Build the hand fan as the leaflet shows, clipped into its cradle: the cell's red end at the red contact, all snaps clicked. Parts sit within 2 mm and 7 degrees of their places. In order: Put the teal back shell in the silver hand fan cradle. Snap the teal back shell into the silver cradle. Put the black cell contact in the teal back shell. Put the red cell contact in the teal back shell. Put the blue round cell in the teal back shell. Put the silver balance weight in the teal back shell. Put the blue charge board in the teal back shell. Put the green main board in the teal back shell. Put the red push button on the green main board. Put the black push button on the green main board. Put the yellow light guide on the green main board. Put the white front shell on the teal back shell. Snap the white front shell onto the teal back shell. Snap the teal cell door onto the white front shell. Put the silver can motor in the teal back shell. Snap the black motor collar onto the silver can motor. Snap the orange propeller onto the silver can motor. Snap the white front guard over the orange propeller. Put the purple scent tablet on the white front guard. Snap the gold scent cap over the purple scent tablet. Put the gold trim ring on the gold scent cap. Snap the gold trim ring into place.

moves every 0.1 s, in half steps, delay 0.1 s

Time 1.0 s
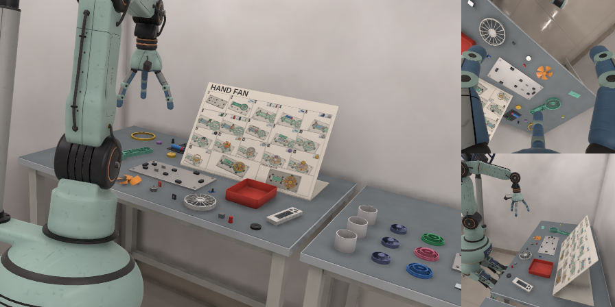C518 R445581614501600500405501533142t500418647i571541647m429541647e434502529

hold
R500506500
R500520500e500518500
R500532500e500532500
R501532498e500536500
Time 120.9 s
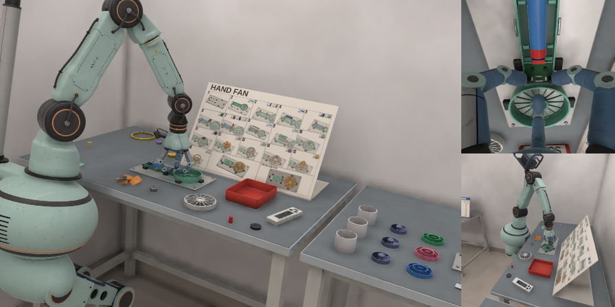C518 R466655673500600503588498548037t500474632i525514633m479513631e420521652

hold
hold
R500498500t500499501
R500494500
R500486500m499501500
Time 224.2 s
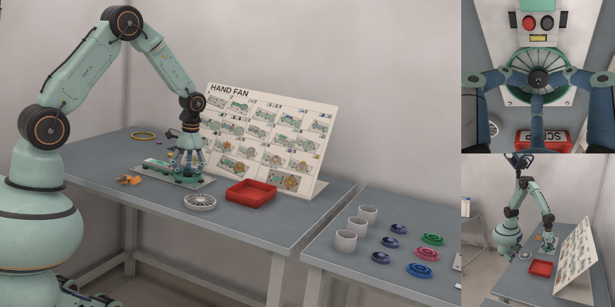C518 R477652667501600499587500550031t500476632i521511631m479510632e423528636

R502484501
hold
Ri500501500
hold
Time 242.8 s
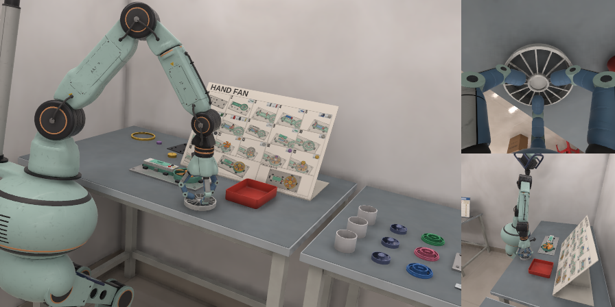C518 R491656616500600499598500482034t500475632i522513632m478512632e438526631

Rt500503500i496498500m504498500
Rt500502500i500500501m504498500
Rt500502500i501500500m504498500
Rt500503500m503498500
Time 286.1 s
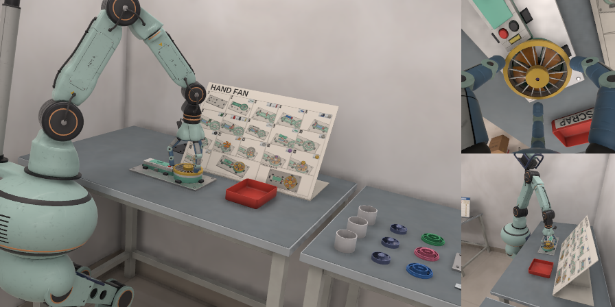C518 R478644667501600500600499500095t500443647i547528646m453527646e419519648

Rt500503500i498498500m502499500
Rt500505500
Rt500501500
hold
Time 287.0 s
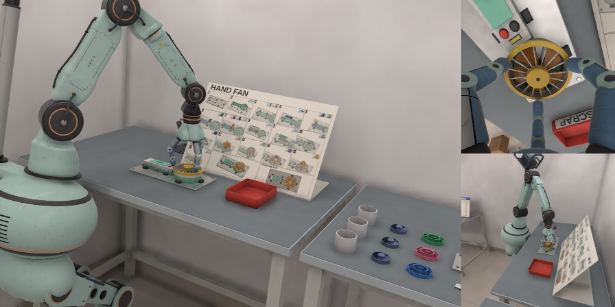C518 R478645666500600500600500500087t500448647i544525646m455526646e419519648

R500510500
R500510500
R500512500
R500516500
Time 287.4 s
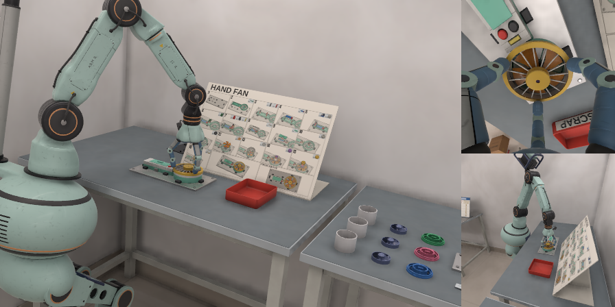C518 R478646667500600500600500500087t500448647i545525646m455525646e420520649

R500518500i500501501m500501501
R498518499
hold
R498520499m501501502
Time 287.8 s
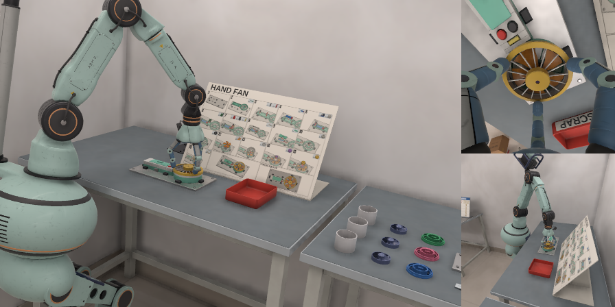C518 R478646667501600500600499500087t500448646i545525646m455526646e421520649

hold
Ri500501502
R500520500
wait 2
R500514500m501501502
R500508500
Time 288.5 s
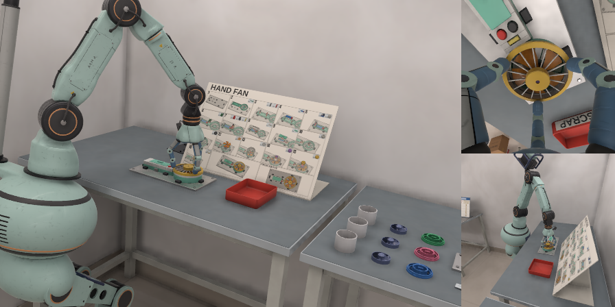C518 R478646667501600500600499500087t500448646i545525647m455525646e420520649

R500500500
R500494500i500502501
R500488500
R500480500i500500499m500500499
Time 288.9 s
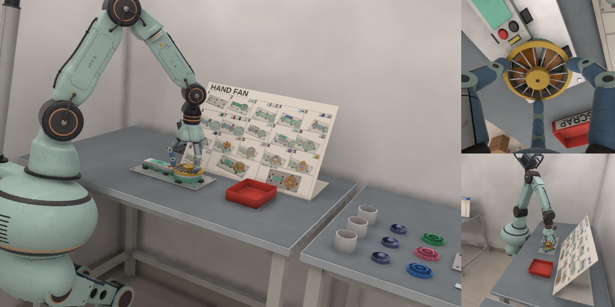C518 R478645667500600499600500500087t500449647i545527648m456526648e420520649

R500474500i500499499
R500472500
R500482500
hold
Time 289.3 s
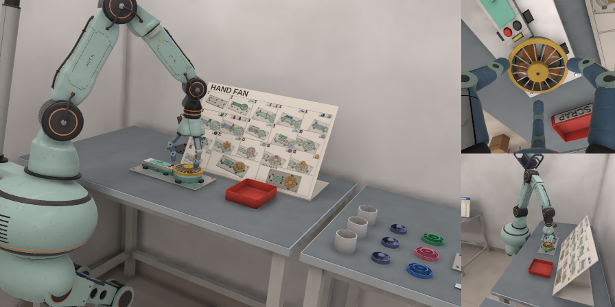C518 R478640667500600500600500500087t500449647i545526647m456526647e417518647

R500500500
hold
R500496500
R497480497
R491460495
R476444489
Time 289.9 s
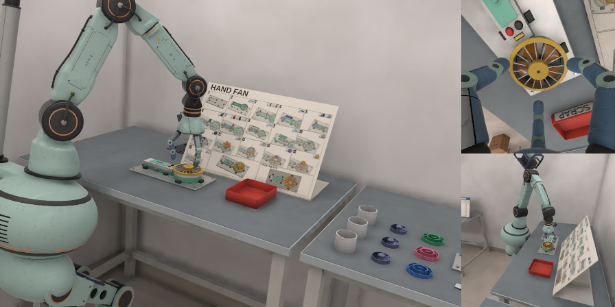C518 R477638666500600500600500500087t500449647i545526647m456526647e415517647

R464438483
R451440476
R444444473
R449456475
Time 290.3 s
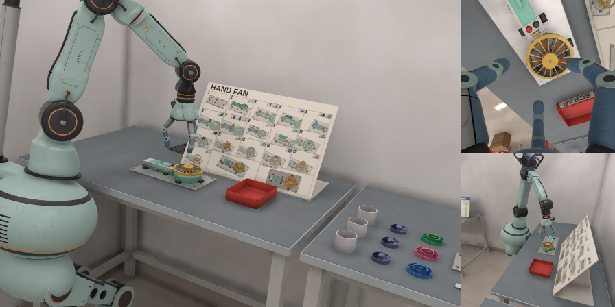C518 R470625663500600500600500500087t500449647i545526647m456526647e403512641

R462470482
R480486491
hold
hold
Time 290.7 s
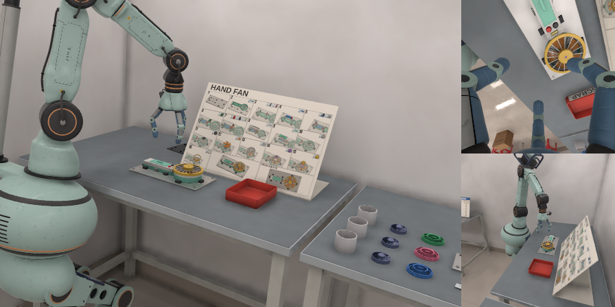C518 R462618659500600500600500500087t500449647i545526647m456526647e391509637

hold
hold
hold
hold
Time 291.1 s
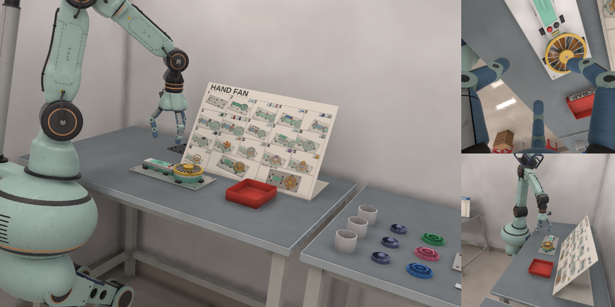C518 R462618659500600500600500500087t500449647i545526647m456526647e391509637

hold
hold
hold
hold
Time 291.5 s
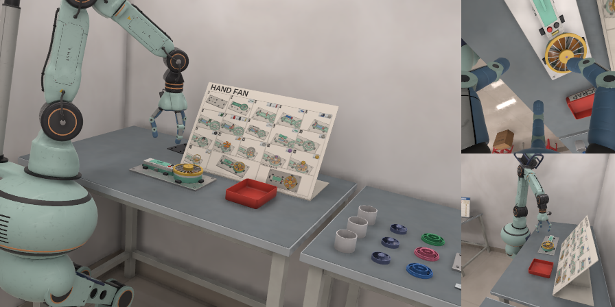C518 R462618659500600500600500500087t500449647i545526647m456526647e392509637

hold
hold
hold
hold
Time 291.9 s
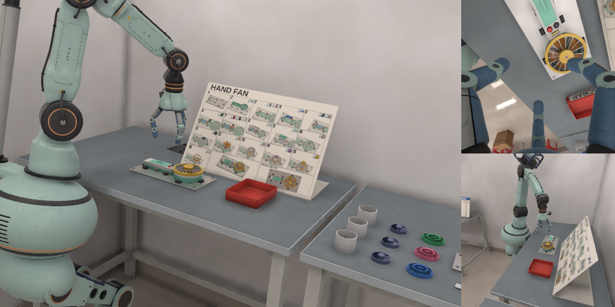C518 R462618659500600500600500500087t500449647i545526647m456526647e392509637

done
